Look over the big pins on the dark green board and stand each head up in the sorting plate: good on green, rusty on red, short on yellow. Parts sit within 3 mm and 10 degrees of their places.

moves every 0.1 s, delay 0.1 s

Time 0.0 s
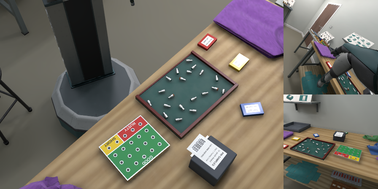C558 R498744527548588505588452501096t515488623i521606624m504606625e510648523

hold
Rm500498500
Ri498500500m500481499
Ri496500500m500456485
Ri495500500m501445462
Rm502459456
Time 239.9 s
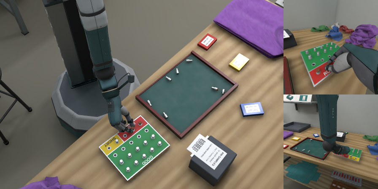C558 R486774387555582482472498404001t514534625i516557626m506544566e458647439

Rt500495500i499504500
Rt500492500i499507499m500500502
R500501500t500493500i499506499
Rt500494499i500503499m500500502
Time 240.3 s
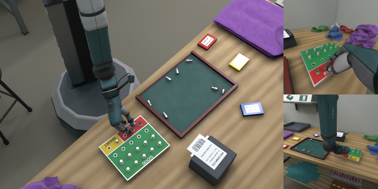C558 R486774387555582482472498404006t515531625i515561626m507544566e458647439

R500500500t500495499i500502500m500500502
R500493500i500501500m500500502
R502485502499499501500t500498500m500500502
R515480512498491506500t500503500m500500502
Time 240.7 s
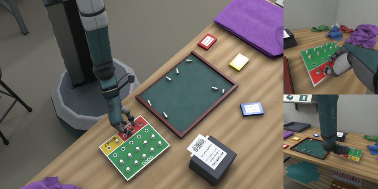C558 R486774387555582482472498404014t515525624i515565626m507544569e458646439

R531481525497481513500m500500502
R543486536496473518500i500499500m500500502
R547491542494469520500m500500502
R548495547493467520500m500500502
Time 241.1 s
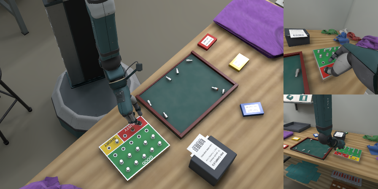C558 R496767396545589490495491401012t515528624i515565626m507544571e464637443

R546497550493466520500
R544499553492465519500m499500502
R541501555491465519500
R538503558490464518500m500500501
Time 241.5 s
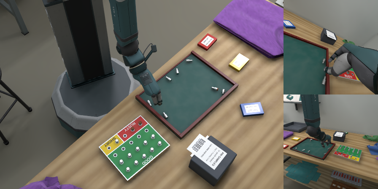C558 R512765415521598495544486411011t515528624i515565626m506544574e477632453

R535504559489464517500
R531507560488463516500
R526510560488464515500
R521514555489467513500
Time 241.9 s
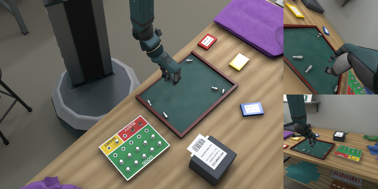C558 R525767438501599484584491447011t515528624i515565626m506544574e490630465

R516516546491472511500
R509514529495483506500
R504510513498493502500
R502505504
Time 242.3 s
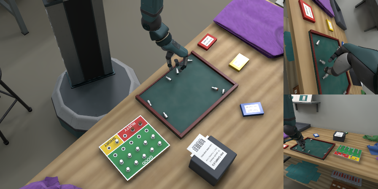C558 R531773455495595471598500483011t515528624i515565626m507544574e499634475

hold
hold
hold
R503504500
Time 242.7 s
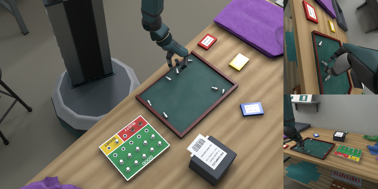C558 R531774456495595470599500484011t515528624i515565626m507544574e499635476

R505508499
R504509499
R502507500
hold
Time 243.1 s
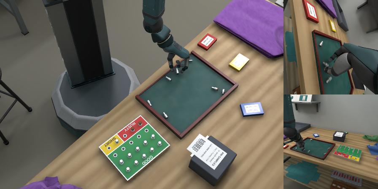C558 R533777455495595471599500484011t515528624i515565626m507544574e500637476

hold
hold
Rt500504500i500495500
R500500500
Ri501494500
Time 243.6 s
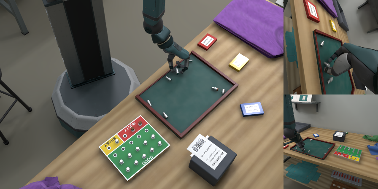C558 R533778456495595471599500484010t515529624i515564626m507544574e500638476

Rt500503500i501494500
Rt500503500i501494500
Rt500503501i501494500
Rt499500500i500498499
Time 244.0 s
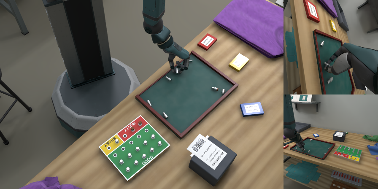C558 R533778456495595471599500484003t515533624i516557626m507544574e500638476

Rm500500499
R500500499504505499500t500500499
R501500498510513498500m500500498
R502499497517523495500
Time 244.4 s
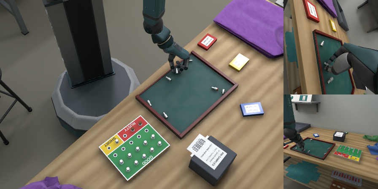C558 R533778456495596472598500482003t515532624i516556625m507544574e500638476

R502499496522532491500t501502500
R501500496523537487500i500499500
R500500497522538484500
R498501498521538480500
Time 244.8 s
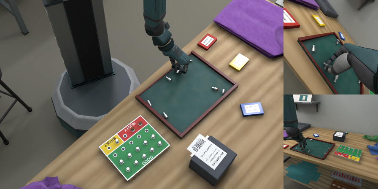C558 R534778455501600501583499444003t515532624i516556625m507544572e499638473

R496502498519537476500
R494503499517535471500i500498500
R493504500515532467500
R493505500512526468500
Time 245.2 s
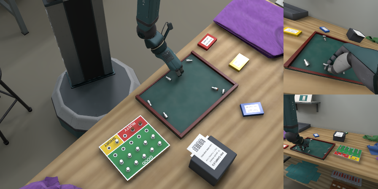C558 R534778456539590518544499410002t515533624i516556626m507544572e498644471

R494504500508518472500
R496503501504510481500
R498502501501504491500
R500501500500501497500
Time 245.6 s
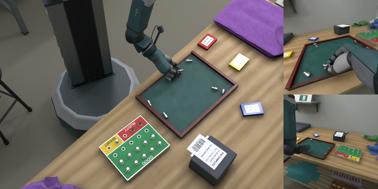C558 R534778456574566513517500401002t516533624i516556626m507544572e498658470

R500500500
hold
Rt500501500i500499500
R500499500t501500500i500499500
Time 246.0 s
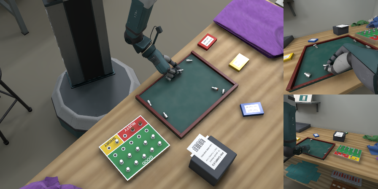C558 R534778456575564513516500401002t516533624i516556626m507544572e498659470

R500496500t500498500i500502500
R500490499t500495500i500504500
R500489500t500490500i499514499
Rt500488500i499517499m500500501
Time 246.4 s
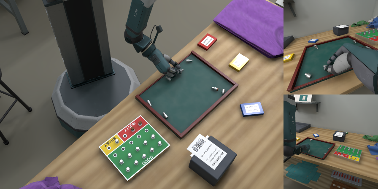C558 R534776456575564512516500401005t516531625i516557626m507544572e498658470

Rt499493500i499513500
R500500500i500506500m500500502
hold
R500499500498499502500
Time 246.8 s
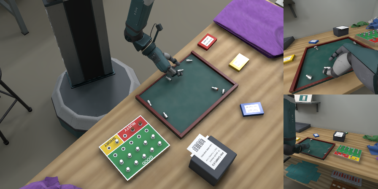C558 R534775456575564512516500401023t515521625i515573626m507544573e498656470

R500498500495496504500
R502496501488491509500
R503495501480484514500
R505495502474479519500
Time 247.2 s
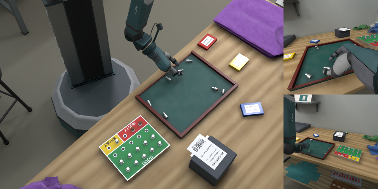C558 R534774456570570512523493403023t515521625i515573626m507544574e498654470

R505496504470475522500
R505496504469473523500
R505497505468472523500
R505498505468472522500
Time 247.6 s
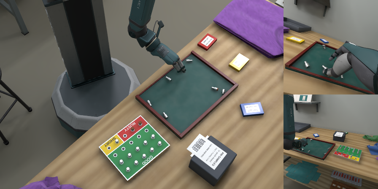C558 R534773456545589498558470424023t515521625i515573626m507544574e499648472

R504500506468471521500
R503501506467471521500
R503502507467471521500
R502503506468471520500
